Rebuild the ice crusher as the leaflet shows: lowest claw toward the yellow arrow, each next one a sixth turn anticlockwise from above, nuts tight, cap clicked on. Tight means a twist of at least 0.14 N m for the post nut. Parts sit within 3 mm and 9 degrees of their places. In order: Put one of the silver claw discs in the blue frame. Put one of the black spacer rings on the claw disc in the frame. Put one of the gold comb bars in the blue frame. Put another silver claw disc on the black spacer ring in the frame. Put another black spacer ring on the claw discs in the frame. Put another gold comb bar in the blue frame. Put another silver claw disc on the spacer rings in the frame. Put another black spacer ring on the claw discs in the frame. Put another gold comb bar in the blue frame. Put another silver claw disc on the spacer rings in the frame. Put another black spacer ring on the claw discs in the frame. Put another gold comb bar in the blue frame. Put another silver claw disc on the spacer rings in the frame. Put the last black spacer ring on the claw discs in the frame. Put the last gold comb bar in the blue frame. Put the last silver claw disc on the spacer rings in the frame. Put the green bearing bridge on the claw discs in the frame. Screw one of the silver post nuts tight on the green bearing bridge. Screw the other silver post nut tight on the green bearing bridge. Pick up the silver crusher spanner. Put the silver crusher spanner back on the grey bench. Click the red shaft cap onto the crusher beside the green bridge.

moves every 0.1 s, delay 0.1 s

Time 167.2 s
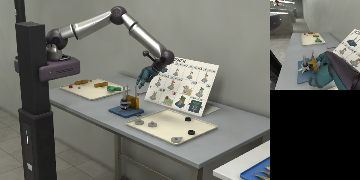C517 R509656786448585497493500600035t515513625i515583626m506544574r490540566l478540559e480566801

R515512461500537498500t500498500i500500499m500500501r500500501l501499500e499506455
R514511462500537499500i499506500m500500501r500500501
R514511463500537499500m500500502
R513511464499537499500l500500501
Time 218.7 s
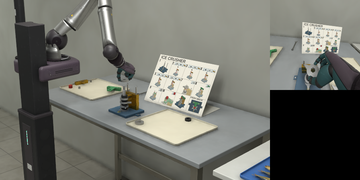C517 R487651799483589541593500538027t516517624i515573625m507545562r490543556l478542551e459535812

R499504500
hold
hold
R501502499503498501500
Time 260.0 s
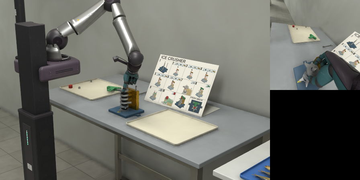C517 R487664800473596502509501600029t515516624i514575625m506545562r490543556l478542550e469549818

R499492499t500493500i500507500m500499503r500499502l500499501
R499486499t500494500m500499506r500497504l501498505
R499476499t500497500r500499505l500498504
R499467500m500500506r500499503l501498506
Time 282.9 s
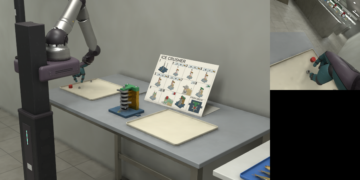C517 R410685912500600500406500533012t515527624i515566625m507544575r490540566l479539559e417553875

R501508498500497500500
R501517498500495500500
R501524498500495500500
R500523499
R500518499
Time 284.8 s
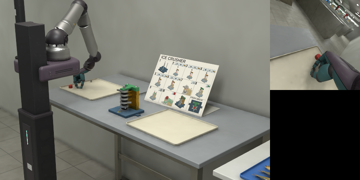C517 R410695912500600500404500528002t515535625i515560626m507544575r490540566l479539559e418563879

Rt502515494i503485494r500500497
Rt502516494i503484494m500500497r500500497l501500497
Rt502517494i503484494m500500497r500500497
Rm500500497r500500497l501501498
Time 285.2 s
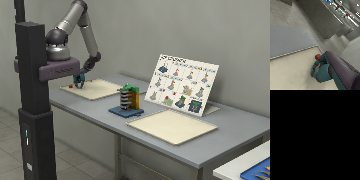C517 R410695912500600500404500528000t515536624i516559625m507544571r490540563l479539557e418563879

Rm500500497r500500497l500500498
Rm500500497r500500497l500500498
hold
Rm500500497r500501497l500501498
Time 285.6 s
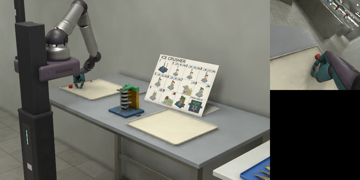C517 R410695912500600500404500528000t515536624i517559625m507544567r491540559l479540554e418563879

R502495496
R506488492m500500497l500501498
R515481482r499501498
R526478470501501500500
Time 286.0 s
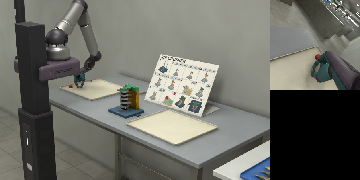C517 R413691909500600500404500528000t515536624i517559625m507544564r490541557l479541552e419559877

R535478458500502500500m500501499r499501499l500501499
R541478450500503500500
R544478447500504500500
R545478446500504500500
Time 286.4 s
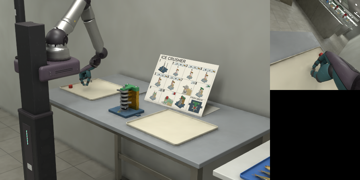C517 R428683892500600501405500532001t515536624i517559625m507545563r490542556l478542551e427551870

R546479446500504500500
R546479446499504500500e526484474
R545479446499504500500e525486474
R545479446499504500500
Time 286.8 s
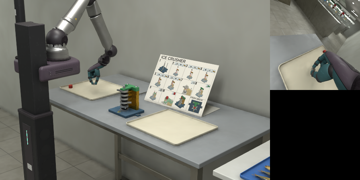C517 R442677875500600500407500536001t515536624i517559625m507545563r490542556l478542551e436544860

R545479445500504500500
R545479445500505500500
R546478446500505500500
R545478446499505500500t503517494r500501499
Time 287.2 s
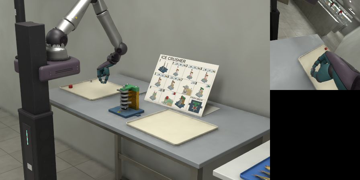C517 R458669856500600501409500542000t515536624i517559625m507545563r490542556l478542551e443541851

R545479446499504500500
R545479446499504500500
R546479446500504500500
R545479446500505500500
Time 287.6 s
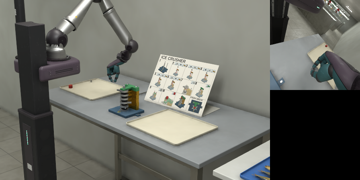C517 R474662837500600500411500546000t515536624i517559625m507545563r490543556l478542551e450540843

R545479446500505500500
R545479446499504500500
R545479446499504500500
R544480447
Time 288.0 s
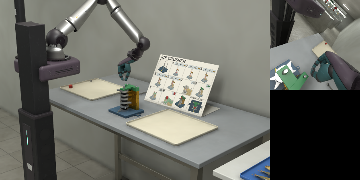C517 R493653816500600500414500552000t515536624i517559625m507545563r490543556l478542551e459543833

R538487453500503500500
R529498463
R519506476500502500500
R509506489
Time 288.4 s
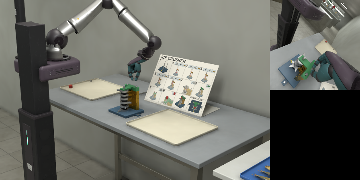C517 R503652803499600500416499554000t515536624i517559625m507545563r490543556l478542551e467548825

hold
hold
hold
hold
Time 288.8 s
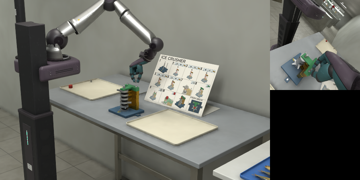C517 R503653803500600500416500554000t515536624i517559625m507545563r490543556l478542551e468549825

hold
R498500501
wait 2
R499499500
hold
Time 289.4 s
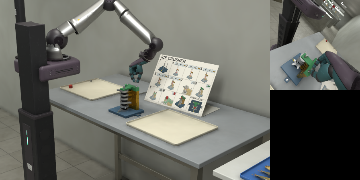C517 R503653803500600500416500554000t515536624i517559625m507545563r490543556l478542551e467549825

Rt504517494
R499500499
R499504499e501501496
R498508499
R499510499
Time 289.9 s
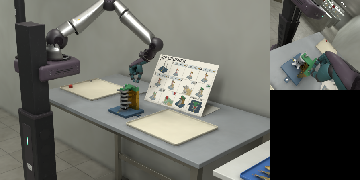C517 R503654803500600500416500554000t517536624i517559625m507545563r490543556l478542551e468549824

R499509499
R499507500
R498506500t501516494
R498504500
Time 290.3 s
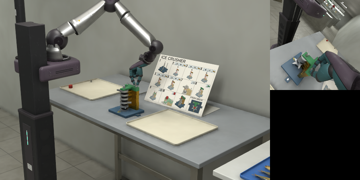C517 R503657803500600500416500554000t517536624i517559625m507545563r490543556l478542551e469551824

R499504500
hold
hold
hold
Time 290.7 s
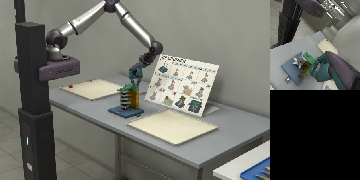C517 R503658803500600500416500554001t517536624i517559625m507545563r490543556l478542551e469552824

hold
hold
R498499499500522499500
R498500500500544499500
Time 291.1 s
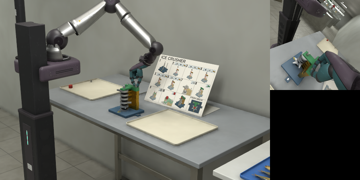C517 R503658803500600500416500555001t517536624i517558625m507545563r490543556l478542551e469552824

R498499500500559499500
R498499500500563500500
R498499500500564500500
R498499500501564500500
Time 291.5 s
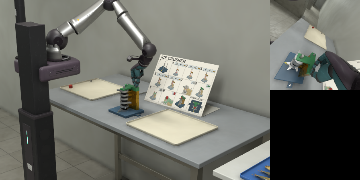C517 R503658803500600499480501598001t516536624i517558625m507545563r490543556l478542551e466546819

R498499501501564499500
R498499501500564499500
R499499501500564500500
R499499501500564500500
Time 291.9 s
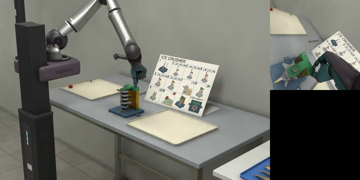C517 R503658803500600500554500584001t515535624i517558625m507545563r490543556l478542551e459537821

R499499501500564500500
R499499501500564499500
R499499501500564499500
R499499501499564500500e469498548
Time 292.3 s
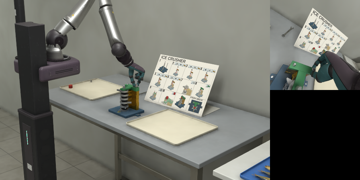C517 R503658803500600500598500521001t515535624i517557625m507545563r490543556l478542551e449531829

R499499500499564500500
R499499500499564500500
R499499500500565500500t504518494
R500499501500565500500
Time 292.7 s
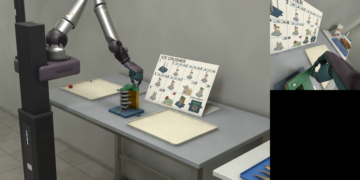C517 R503658803500600500584500446001t515535624i517557625m507545563r490543556l478542551e439535848

R500499501500564500500e489531542
R500499501499564500500
R500499500499564500500
R500499500499564500500e523532510
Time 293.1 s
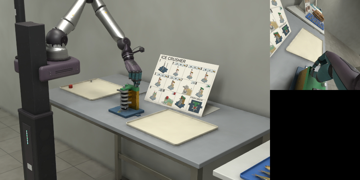C517 R503659803500600500531500405001t516536624i517558625m507545563r490543556l478542551e438546860

R500499500500564500500
R500499499500564500500
R500499499500564500500
R500499499501564500500
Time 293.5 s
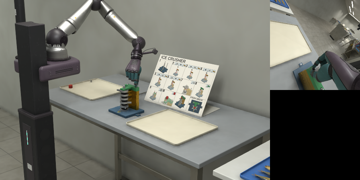C517 R503659803500600500455500411001t516536624i517558625m507545563r490543556l478542551e450556859

R499499499501564500500
R499499499501564500500
R499499499501564501500
R499499499501560501500
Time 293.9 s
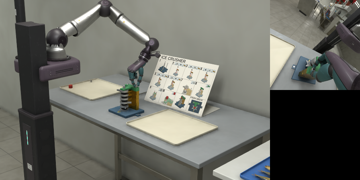C517 R503659803501600499405501469001t516536624i517558625m507545563r490543556l478542551e463562849

R499499499501542501500
hold
R499499499501507500500
hold
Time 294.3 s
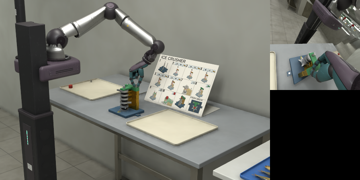C517 R503659803500600500401500514001t516536624i517558625m507545563r490543556l478542551e467563842

hold
R499499500500498500500t503513496i501488496
R499499500500496500500t501505499i500496499
R499498500500496500500t500499500i500501500
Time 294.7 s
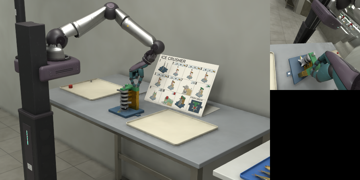C517 R503659803500600500401500514001t516535624i516559625m507545563r490543556l478542551e467563842

R499498499500493499500t500497500i500503500
R498497499500476499500t500495500i500505500
R498497500500456500500t500492500i500507500m500498503r500499504l500498504
R498497501500441500500t499495500i499505500m500497505l500499503
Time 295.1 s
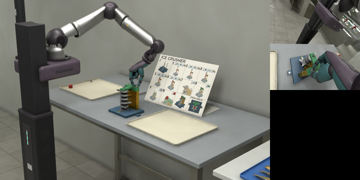C517 R503658803500600500400500496007t516531625i516563625m507545563r490543556l478542551e464562846

R499497501499435500500m499501507r500498507l501498506
R499498500499433500500m500500506r500499503l500500503
R499498500499432500500m500500502r500500502l500500503
R499499500500432500500m500500502r500500502l500500502
